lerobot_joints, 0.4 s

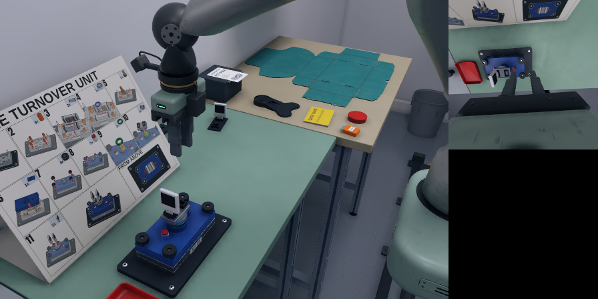R joints -37 31 -14 86 8 64 20, 541 261 1046, 1 0 -100, 3 -100 0, 29. Torso joints 536. Base. Camera 157 808 1467, 39 -74 -54, -88 -48 1
{"j1.pos": -37.5, "j2.pos": 30.9, "j3.pos": -14.3, "j4.pos": 86.0, "j5.pos": 8.1, "j6.pos": 63.7, "j7.pos": 20.0, "grip.pos": 26, "t1.pos": 535.7, "forward.pos": 0.0, "left.pos": 0.0, "turn_left.pos": 0.0}

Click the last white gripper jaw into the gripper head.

{"j1.pos": -28.2, "j2.pos": 31.8, "j3.pos": -15.1, "j4.pos": 88.8, "j5.pos": 9.1, "j6.pos": 60.7, "j7.pos": 7.3, "grip.pos": 26, "t1.pos": 536.1, "forward.pos": 0.0, "left.pos": -0.2, "turn_left.pos": 0.0}
